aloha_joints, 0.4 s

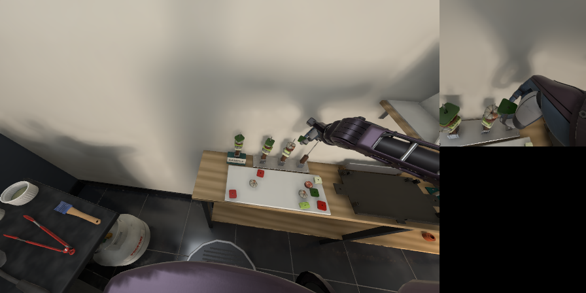R joints 90 67 -102 112 45 -57 99, 538 -261 223, 19 28 -94, 87 -50 2, 17, tips 13 17 105, 13 56 106, 5 37 57, -8 35 51, -18 34 46. Torso joints 775. Base. Head 8 52. Camera 125 7 650, 61 9 -79, 14 -99 0
[1.567, 1.164, -1.786, 1.963, 0.785, -0.993, 1.726, 0.21, 0.013, 0.017, 0.105, 0.013, 0.056, 0.106, 0.005, 0.037, 0.057, -0.008, 0.035, 0.051, -0.018, 0.034, 0.046, 0.775, 0.000, 0.000, 0.000, 0.140, 0.906]

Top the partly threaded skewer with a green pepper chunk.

[1.554, 1.107, -1.778, 1.927, 0.777, -1.003, 1.749, 0.03, 0.013, 0.021, 0.104, 0.013, 0.051, 0.104, 0.005, 0.037, 0.057, -0.009, 0.035, 0.050, -0.018, 0.034, 0.046, 0.775, 0.000, 0.000, 0.000, 0.140, 0.906]
